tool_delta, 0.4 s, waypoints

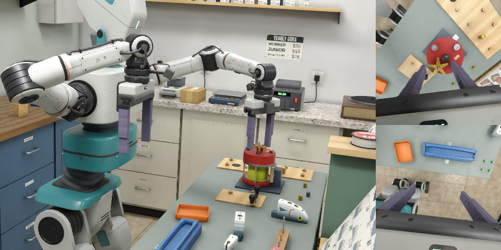R -120 383 1358, 0 100 0, -33 0 -94, 128. L 280 493 1809, 0 100 0, 83 0 56, 71. Base. Camera 654, 1 23 97, 100 -5 0

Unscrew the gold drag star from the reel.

R500500500 L500500500500500606500 B500500500
